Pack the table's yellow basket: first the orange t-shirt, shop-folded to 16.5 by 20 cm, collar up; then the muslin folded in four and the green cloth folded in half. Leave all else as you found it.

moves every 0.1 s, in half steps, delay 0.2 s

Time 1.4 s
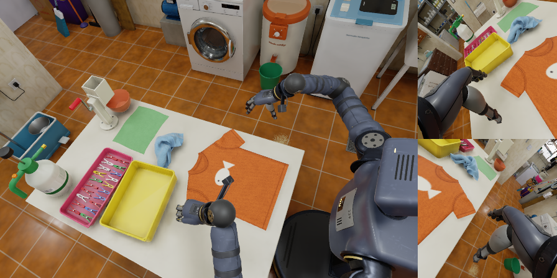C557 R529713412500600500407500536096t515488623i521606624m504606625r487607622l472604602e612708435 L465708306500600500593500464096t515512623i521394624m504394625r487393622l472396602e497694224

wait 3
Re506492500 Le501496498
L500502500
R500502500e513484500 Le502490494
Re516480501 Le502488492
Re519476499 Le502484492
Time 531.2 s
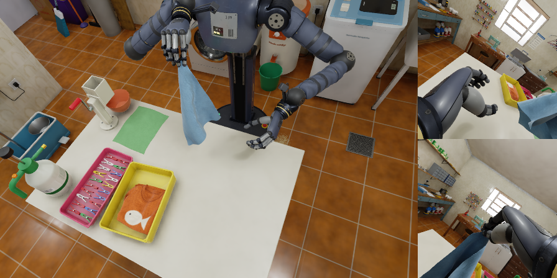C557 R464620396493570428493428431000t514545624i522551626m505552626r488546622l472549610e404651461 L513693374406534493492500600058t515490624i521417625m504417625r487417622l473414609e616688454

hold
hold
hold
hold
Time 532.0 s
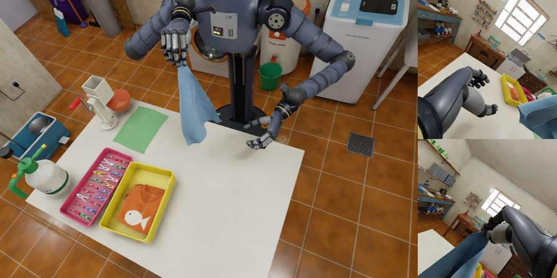C557 R464620396493570428493428431000t514545624i522551626m505552626r488546622l472549610e404651461 L513693374406534493492500600058t515490624i521417625m504417625r487417622l473414609e616688454

hold
hold
hold
hold
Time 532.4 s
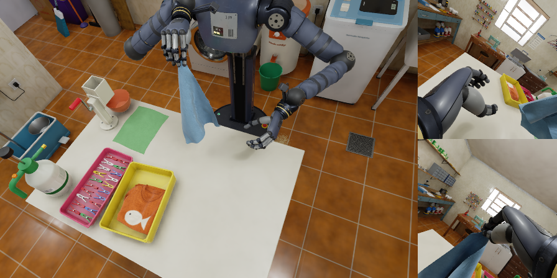C557 R464620396493570428493428431000t514545624i522551626m505552626r488546622l472549610e404651461 L513693374406534493492500600058t515490624i521417625m504417625r487417622l473414609e616688454

hold
hold
hold
hold
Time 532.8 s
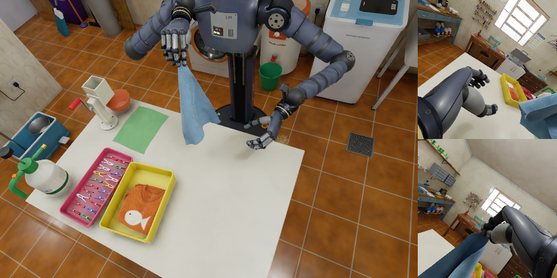C557 R464620396493570428493428431000t514545624i522551626m505552626r488546622l472549610e404651461 L513693374406534493492500600058t515490624i521417625m504417625r487417622l473414609e616688454

hold
hold
hold
hold
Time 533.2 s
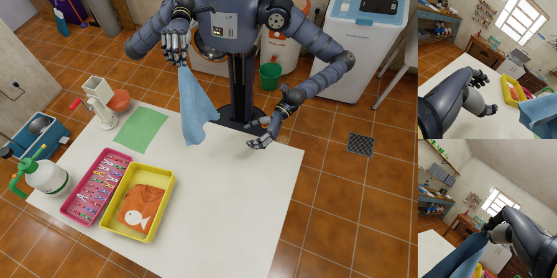C557 R464620396493570428493428431000t514545624i522551626m505552626r488546622l472549610e404651461 L513693374406534493492500600058t515490624i521417625m504417625r487417622l473414609e616688454

hold
hold
hold
hold
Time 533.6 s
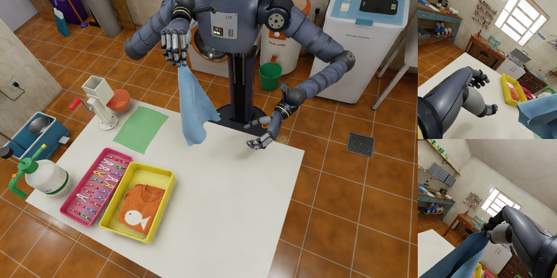C557 R464620396493570428493428431000t514545624i522551626m505552626r488546622l472549610e404651461 L513693374406534493492500600058t515490624i521417625m504417625r487417622l473414609e616688454

hold
hold
hold
hold
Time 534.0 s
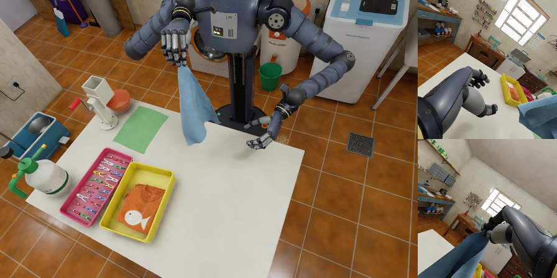C557 R464620396493570428493428431000t514545624i522551626m505552626r488546622l472549610e404651461 L513693374406534493492500600058t515490624i521417625m504417625r487417622l473414609e616688454

hold
hold
hold
hold
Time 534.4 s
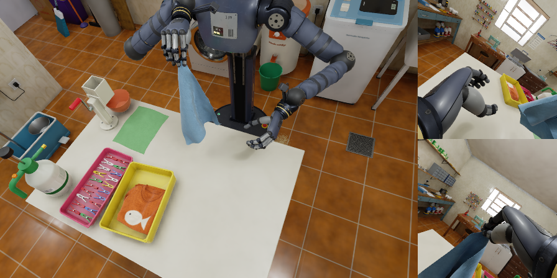C557 R464620396493570428493428431000t514545624i522551626m505552626r488546622l472549610e404651461 L513693374406534493492500600058t515490624i521417625m504417625r487417622l473414609e616688454

hold
hold
hold
hold
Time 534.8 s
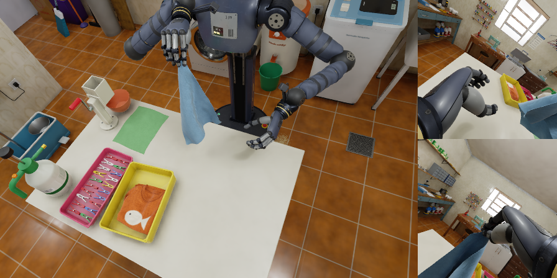C557 R464620396493570428493428431000t514545624i522551626m505552626r488546622l472549610e404651461 L513693374406534493492500600058t515490624i521417625m504417625r487417622l473414609e616688454

hold
hold
hold
hold
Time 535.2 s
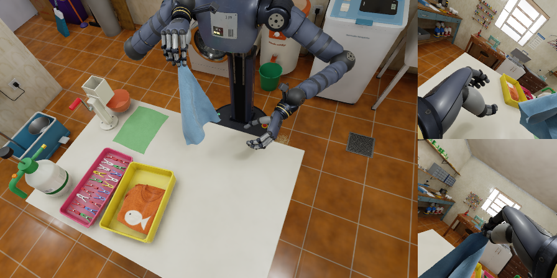C557 R464620396493570428493428431000t514545624i522551626m505552626r488546622l472549610e404651461 L513693374406534493492500600058t515490624i521417625m504417625r487417622l473414609e616688454

hold
hold
hold
hold
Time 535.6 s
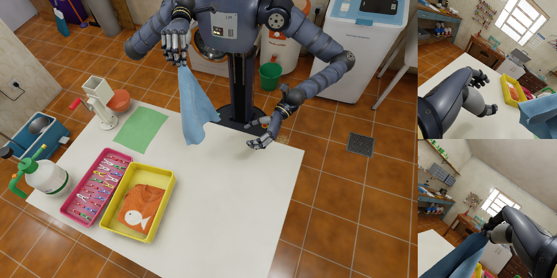C557 R464620396493570428493428431000t514545624i522551626m505552626r488546622l472549610e404651461 L513693374406534493492500600058t515490624i521417625m504417625r487417622l473414609e616688454

hold
hold
hold
hold
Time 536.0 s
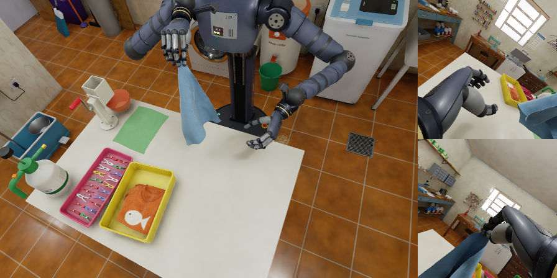C557 R464620396493570428493428431000t514545624i522551626m505552626r488546622l472549610e404651461 L513693374406534493492500600058t515490624i521417625m504417625r487417622l473414609e616688454

hold
hold
hold
L497500503501502502500
L494498506501506504500
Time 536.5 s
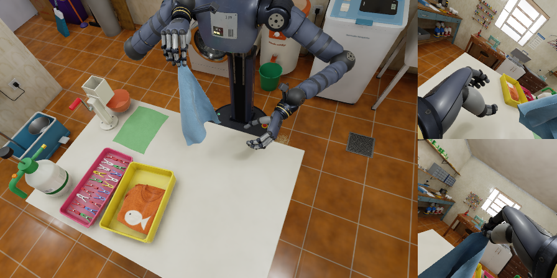C557 R464620396493570428493428431000t514545624i522551626m505552626r488546622l472549610e404651461 L513693374406534493492500600058t515490624i521417625m504417625r487417622l473414609e616688454

L488498511500510508500
L483498514501512511500
L478498518502516515500
L475496520502518515500
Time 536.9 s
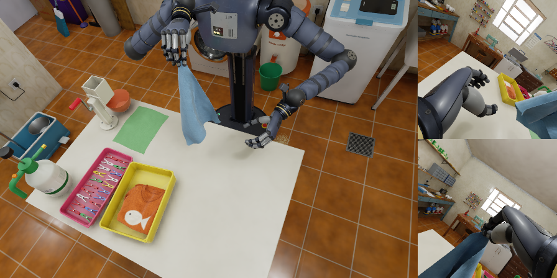C557 R464620396493570428493428431000t514545624i522551626m505552626r488546622l472549610e404651461 L511693376405530498498500600058t515490624i521417625m504417625r487417622l473414609e617685453

L476496518500514513500
L481496513499510510500e502454473
L480498511500508508500e500444466
L483498509502508509500e495442463
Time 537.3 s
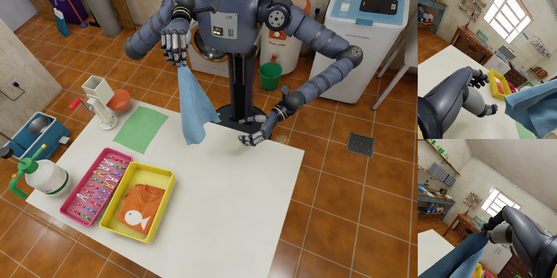C557 R464620396493570428493428431000t514545624i522551626m505552626r488546622l472549610e404651461 L505692380402520509509499600058t515490624i521417625m504417625r487417622l473414609e618676447

L474500517503512511500
L465502521503516511500
L454502522503516509500
L452500519502514509500
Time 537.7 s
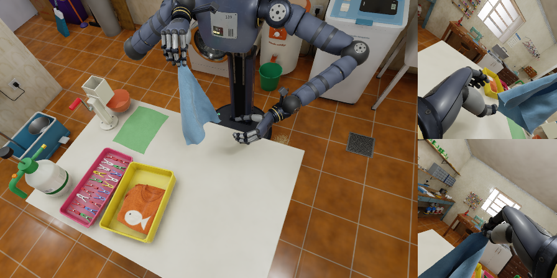C557 R464620396493570428493428431000t514545624i522551626m505552626r488546622l472549610e404651461 L501691383402512516516500599058t515490624i521417625m504417625r487417622l473414609e616668440

L453502517502512507500
L454502515502510507500
L458500514501508504500
L465500512501506502500
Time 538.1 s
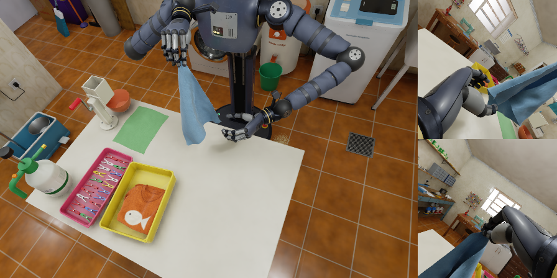C557 R464620396493570428493428431000t514545624i522551626m505552626r488546622l472549610e404651461 L491691387404506526526499596058t515490624i521417625m504417625r487417622l473414609e610671434

L474500511499504502500
L483500507
L491500503
hold
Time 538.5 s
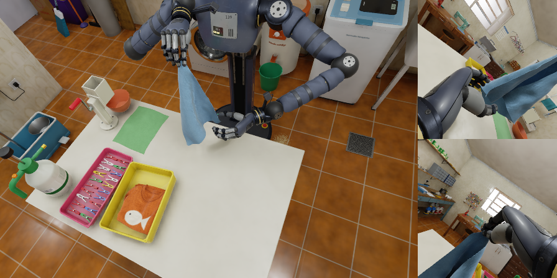C557 R464620396493570428493428431000t514545624i522551626m505552626r488546622l472549610e404651461 L484691390405504530530500595058t515490624i521417625m504417625r487417622l473414609e606674432

hold
Lt500498500i500501500m500501500r500501500l500501500
Lt500494500i500505500m500505500r500505500l500505500
L501500502
Lt500495500i500505500m500505500r500505500l500504500
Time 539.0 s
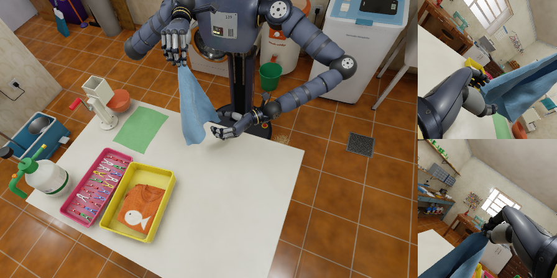C557 R464620396493570428493428431000t514545624i522551626m505552626r488546622l472549610e404651461 L483691390405504530530500595055t515488624i521418625m504419625r487418622l473416609e606675432

Lt500496500i500505500m500505500r500505500l500504500
Lt500496500i500505500m500505500r500506500l500505500
Li500505500m500505500r500506500
Lt500497500i500505500m500505500r500506500l500504500
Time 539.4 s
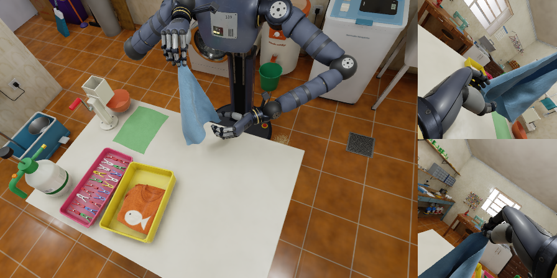C557 R464620396493570428493428431000t514545624i522551626m505552626r488546622l472549610e404651461 L483691390405504530530500595042t515482624i521425625m504425625r487425622l473422609e606675432

Lt500497500i500505500m500505500r500506500l500504500
Lt500496500i500505500m500505500r500506500l500505500
Lt500496500i500505500m500505500r500506500l499505500
Lt500496500i500505500m500505500r500506500l499505500
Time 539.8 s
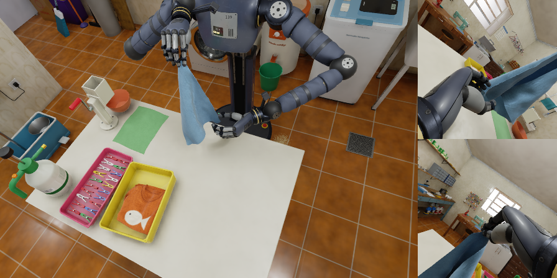C557 R464620396493570428493428431000t514545624i522551626m505552626r488546622l472549610e404651461 L483691390405504530530500595032t515478624i521431625m504432625r487432622l473427609e606675432

Lt500496500i500505500m500505500r500506500l500505500
Lt500496500i500505500m500505500r500506499l500505500
Lt500496500i500505500m500505500r500506499l500505500
Lt500496500i500505500m500505500r500506500l500505500
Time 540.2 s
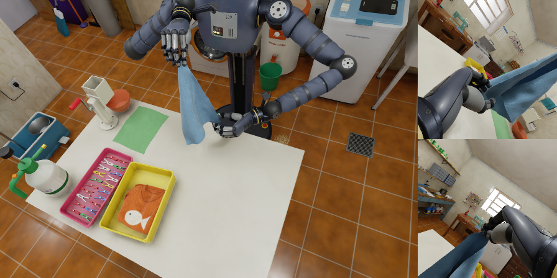C557 R464620396493570428493428431000t514545624i522551626m505552626r488546622l472549610e404651461 L483691390405504530530500595022t515474624i521437625m504438625r487440622l473434609e606675432

Lt500496500i500505500m500505500r500505500l500505500
Lt500496500i500505500m500505500r500505500l500505500
Lt500495500i500505500m500505500r500504500l500505500
Lt500495500i500506500m500505500l500505500
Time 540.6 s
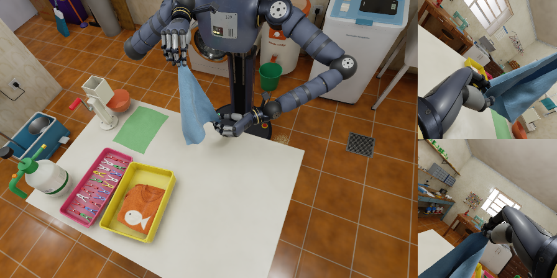C557 R464620396493570428493428431000t514545624i522551626m505552626r488546622l472549610e404651461 L483691390405504530530500595011t515469624i521443626m504444625r487446622l472440609e606675432

Lt500495500i500505500m500504500l500505500
Lt500495500l500504500
Lt500495500
Lt500495500i500504499m500504500r500503500l500505500
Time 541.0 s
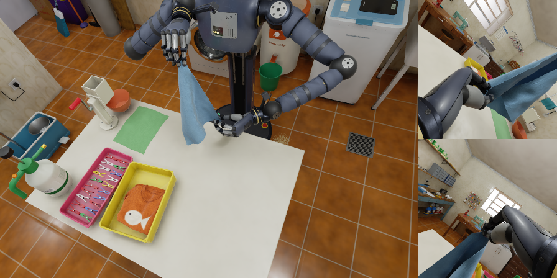C557 R464620396493570428493428431000t514545624i522551626m505552626r488546622l472549610e404651461 L483691390405504530530500595000t515463624i522449626m504449625r487449622l472446609e606675432

Lt500495500i499505499m500505500r500504500
Lt500494500
Li499503499m501502499
Lt501483494i499510496m501505497
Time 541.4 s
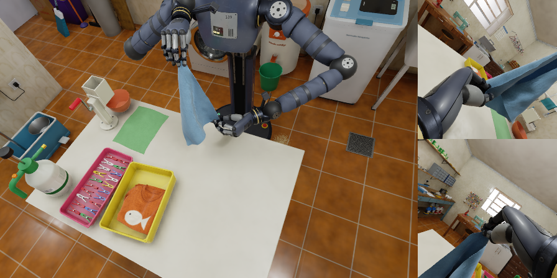C557 R464620396493570428493428431000t514545624i522551626m505552626r488546622l472549610e404651461 L483691390405504530530500595000t515462626i521449626m503452626r487452622l472450609e606675432

Lt503471487i498517493m501509495
Lt505462479i497523489m501512493
Lt505464480
Lt505465481
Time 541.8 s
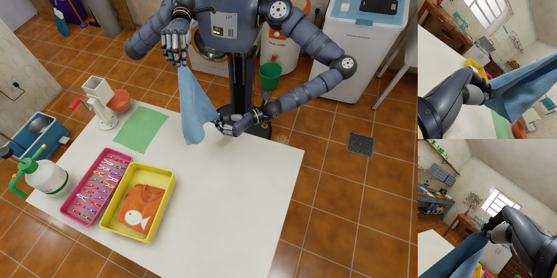C557 R464620396493570428493428431000t514545624i522551626m505552626r488546622l472549610e404651461 L483691390405504530530500595000t515458625i523448626m503453625r487453622l472451609e606675432

hold
hold
hold
hold
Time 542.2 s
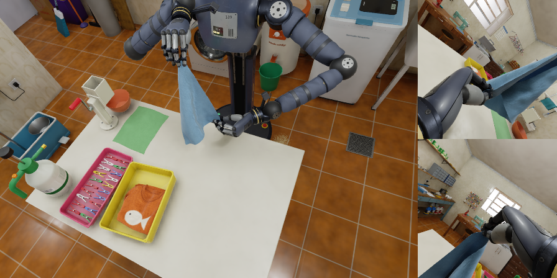C557 R464620396493570428493428431000t514545624i522551626m505552626r488546622l472549610e404651461 L483691390405504530530500595000t515458624i522448626m505453625r487453622l472451609e606675432

hold
hold
hold
hold
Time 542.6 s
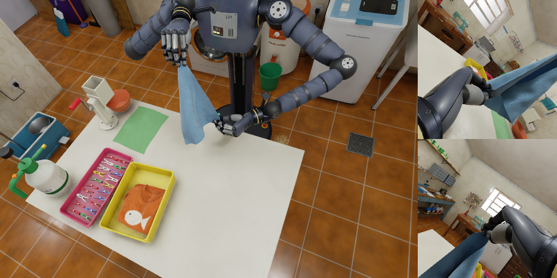C557 R464620396493570428493428431000t514545624i522551626m505552626r488546622l472549610e404651461 L483691390405504530530500595000t515458624i522448626m505453625r487453622l472451609e606675432

hold
hold
hold
hold
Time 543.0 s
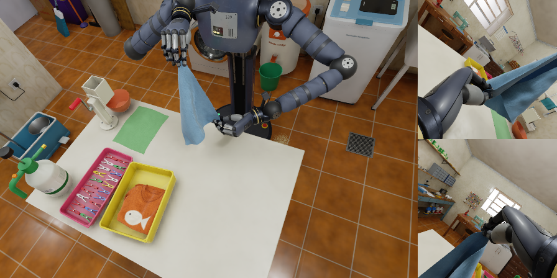C557 R464620396493570428493428431000t514545624i522551626m505552626r488546622l472549610e404651461 L483691390405504530530500595000t515458624i522448626m505453625r487453622l472451609e606675432

hold
hold
hold
hold
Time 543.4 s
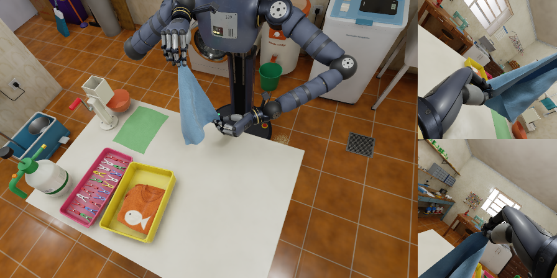C557 R464620396493570428493428431000t514545624i522551626m505552626r488546622l472549610e404651461 L483691390405504530530500595000t515458624i522448626m505453625r487453622l472451609e606675432

hold
B500500506
B500500516
B500500529
R504500499 L504500499 B500500541
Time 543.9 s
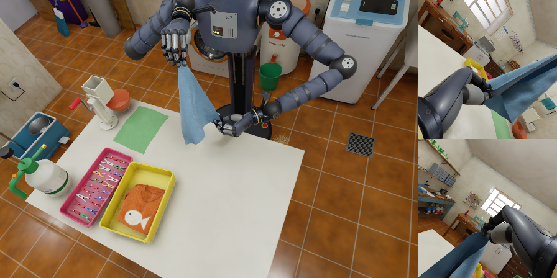C557 R465620395494570428493428431000t514545624i522551626m505552626r488546622l472549610e405651459 L484691390404504529529500596000t515458624i522448626m505453625r487453622l472451609e608675434

R506500500 B500500551
B500500560
L504498501 B500500566
R502498501 B500500572
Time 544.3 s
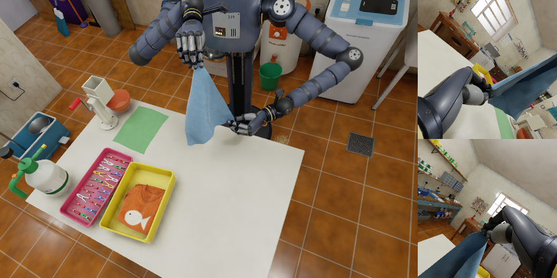C557 R483620391503570428502428430000t514545624i522551626m505552626r488546622l472549610e416651445 L502691388401504517517500599000t515458624i522449626m505453625r487453622l472451609e620675450

B500500576
B500500578
B500500579
B500500577
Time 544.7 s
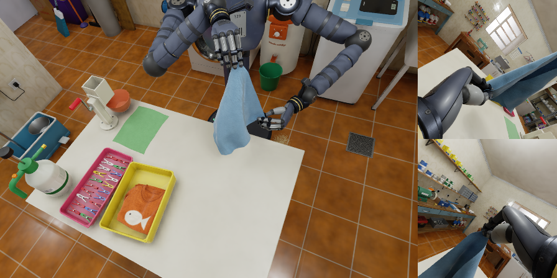C557 R513620389519570431518428433000t514545624i522550626m505552626r488546622l472549610e437651427 L533691391400504495495500600000t515458624i522449626m505454625r487453622l472451609e635674477

B500500574
B500500568
B500500561
B500500553
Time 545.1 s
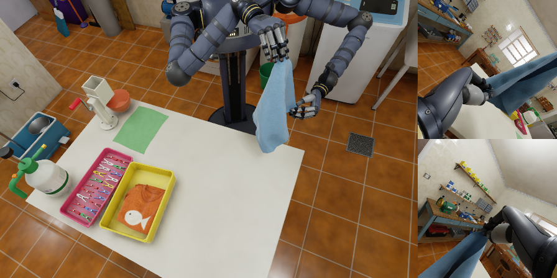C557 R544620394534570437532428438000t514545624i522550626m505552626r488546622l472549610e461651414 L563691400404504472472500596000t515458624i522449626m505454625r487453622l472451609e642674507

R496500499 L496500499 B500500543
B500500532
B500500520
R494500498 B500500509
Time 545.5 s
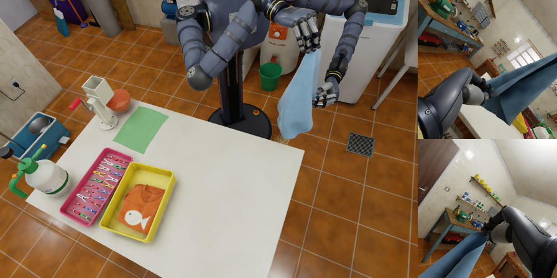C557 R563620401543570442541428444000t514545624i522550626m505552626r488546622l472549610e476651409 L581691410409504458458500591000t515458624i522449626m505454625r487453622l472451609e643675525

L496500499
hold
hold
Lm500509495
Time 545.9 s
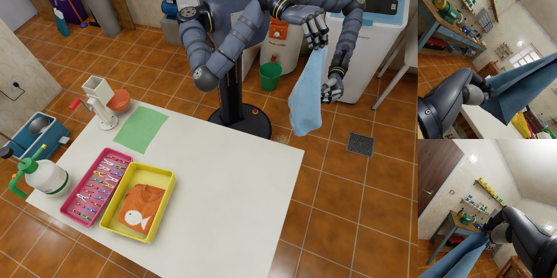C557 R566620402545570444543428445000t514545624i522550626m505552626r488546622l472549610e477651408 L583691412410504456456500590000t515458624i522449626m505454625r487453622l472451609e643675527

hold
hold
hold
hold
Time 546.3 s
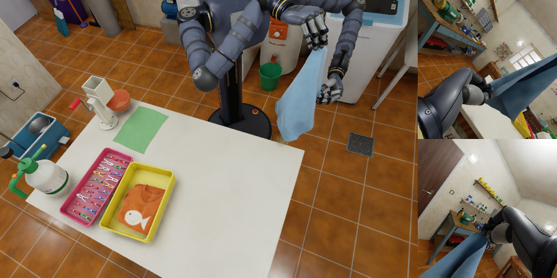C557 R566620402544570444543428445000t514545624i522550626m505552626r488546622l472549610e477651408 L583691412410504456456500590000t514458624i522449626m503455624r487453622l472451609e643675527

hold
hold
hold
hold
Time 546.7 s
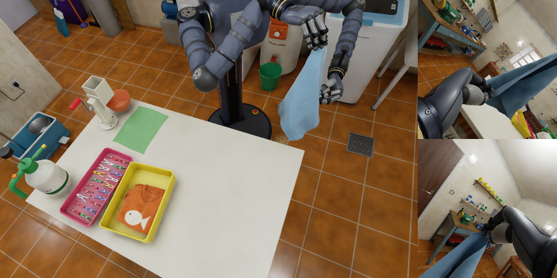C557 R565620402544570444543428445000t514545624i522550626m505552626r488546622l472549610e477651408 L583691412410504456456500590000t514458624i522449626m503455624r487453622l472451609e643675527

hold
hold
hold
hold
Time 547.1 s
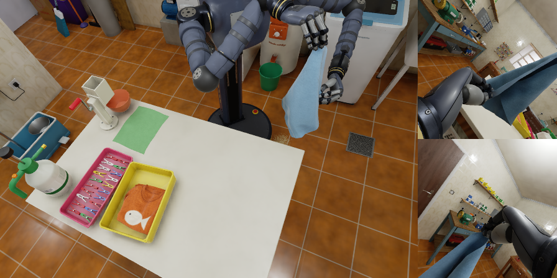C557 R565620402544570444543428445000t514545624i522550626m505552626r488546622l472549610e477651408 L583691412410504456456500590000t514458624i522449626m503455624r487453622l472451609e643675527

hold
hold
hold
hold
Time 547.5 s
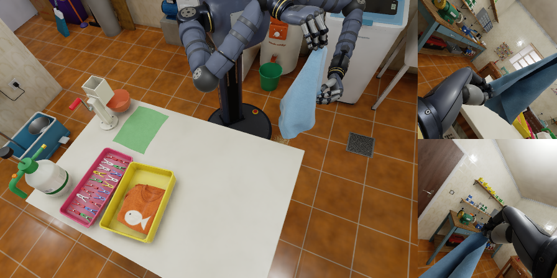C557 R566620402544570444543428445000t514545624i522550626m505552626r488546622l472549610e477651408 L583691412410504456456500590000t514458624i522449626m503455624r487453622l472451609e643675527

hold
hold
hold
hold
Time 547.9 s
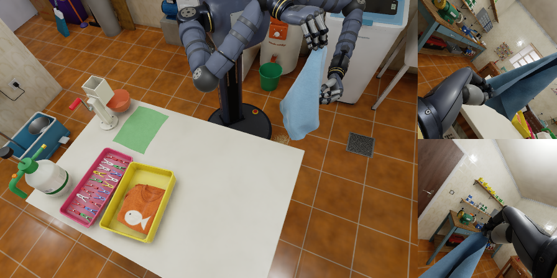C557 R566620402544570444543428445000t514545624i522550626m505552626r488546622l472549610e477651408 L583691412410504456456500590000t514458624i522449626m503455624r487453622l472451609e643675527

hold
hold
hold
hold
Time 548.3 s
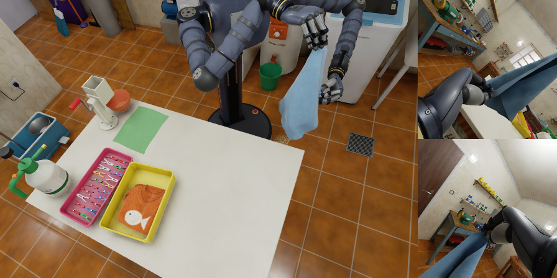C557 R566620402544570444543428445000t514545624i522550626m505552626r488546622l472549610e477651408 L583691412410504456456500590000t514458624i522449626m503455624r487453622l472451609e643675527

hold
hold
hold
hold
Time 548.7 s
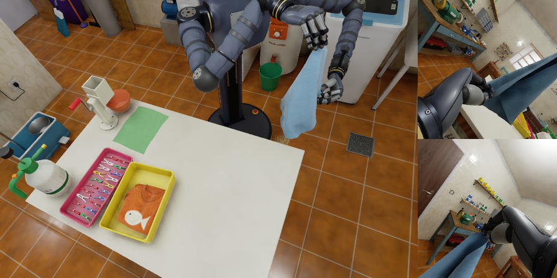C557 R566620402544570444543428445000t514545624i522550626m505552626r488546622l472549610e477651408 L583691412410504456456500590000t514458624i522449626m503455624r487453622l472451609e643675527

hold
hold
hold
hold
